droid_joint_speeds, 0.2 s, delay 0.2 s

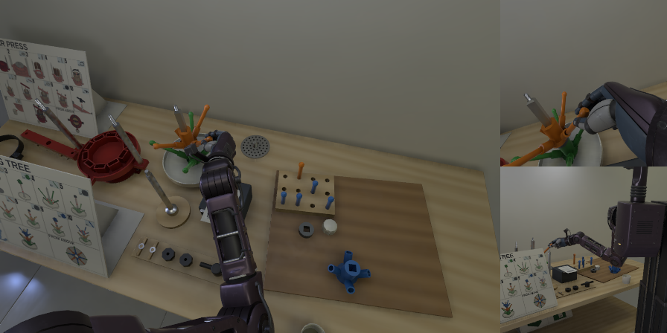R joints -18 25 47 113 23 -48 80, 380 -535 207, 87 5 -50, 7 -100 2, 4, tips 13 30 104, 20 46 105, 5 48 106, -8 35 47, -18 35 43. Torso joints 749. Base. Camera -42 -318 747, 43 -36 -83, -69 -72 -5

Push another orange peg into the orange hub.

[0.00, 0.00, 0.00, 0.00, -0.01, 0.00, 0.00, 1.00, 0.000, 0.000, 0.000, 0.000, 0.000, 0.000, 0.000, 0.000, 0.000, 0.000, 0.000, 0.000, 0.000, 0.000, 0.000, 0.000, 0.000, 0.000, 0.00]
